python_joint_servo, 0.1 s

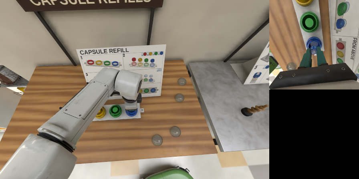R joints -77 80 113 107 -73 -71 67, 683 148 89, 0 0 -100, 98 -20 0, 21. Torso joints 547. Base. Head -15 62. Camera 504 178 609, 45 -12 -88, -26 -97 0
arm.servo_j([-1.342, 1.401, 1.976, 1.864, -1.274, -1.243, 1.163])
arm.gripper.move(0.021)
torso.move(0.547)
base.move(0.000, 0.000, 0.000)
head.move(-0.262, 1.081)

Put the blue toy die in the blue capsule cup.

arm.servo_j([-1.339, 1.386, 1.987, 1.848, -1.260, -1.234, 1.166])
arm.gripper.move(0.014)
head.move(-0.262, 1.079)
